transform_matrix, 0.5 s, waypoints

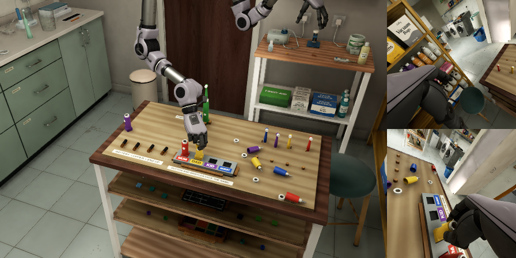R 432 -394 108, 1 0 -100, 91 -42 1, 19, tips 15 29 124, 22 63 125, 5 64 125, -12 43 55, -28 40 51. L 520 279 461, 0 0 -100, -100 0 0, 96, tips 15 12 123, 26 -105 124, 5 -106 125, -16 -106 122, -40 -102 103. Base. Camera 1124 -1227 953, -54 62 -58, 75 66 0
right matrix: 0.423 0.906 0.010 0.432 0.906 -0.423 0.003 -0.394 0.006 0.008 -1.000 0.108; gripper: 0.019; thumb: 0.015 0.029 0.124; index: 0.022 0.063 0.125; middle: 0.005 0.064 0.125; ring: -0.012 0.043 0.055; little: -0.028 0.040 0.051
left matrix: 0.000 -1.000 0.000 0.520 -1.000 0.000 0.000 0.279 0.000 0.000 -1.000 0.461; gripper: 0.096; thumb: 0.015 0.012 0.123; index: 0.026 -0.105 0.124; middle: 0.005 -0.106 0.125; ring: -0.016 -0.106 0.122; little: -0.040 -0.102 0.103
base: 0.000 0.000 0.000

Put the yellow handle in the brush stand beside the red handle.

right matrix: 0.423 0.906 0.009 0.432 0.906 -0.423 0.002 -0.394 0.006 0.008 -1.000 0.094; gripper: 0.004; thumb: 0.017 0.049 0.117; index: 0.021 0.051 0.122; middle: 0.005 0.055 0.121; ring: -0.012 0.043 0.056; little: -0.027 0.040 0.051
left matrix: 0.000 -1.000 0.000 0.520 -1.000 0.000 0.000 0.278 0.000 0.000 -1.000 0.460
